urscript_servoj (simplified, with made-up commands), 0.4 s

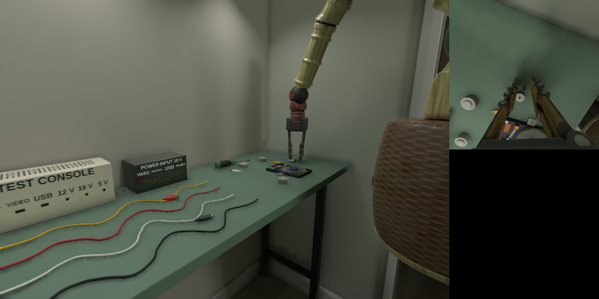R joints 16 25 42 87 0 26 -130, 553 -151 850, 1 0 -100, -92 -39 -1, 30. Torso joints 302. Camera 52 771 1083, 72 -67 -19, -68 -73 -2
servoj([0.2853, 0.4449, 0.7276, 1.5136, 0.0087, 0.4454, -2.2626])
rq_move(197)
set_torso([0.302])

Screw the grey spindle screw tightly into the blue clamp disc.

servoj([0.2852, 0.4503, 0.7300, 1.5112, 0.0094, 0.4397, -2.2630])
rq_move(239)
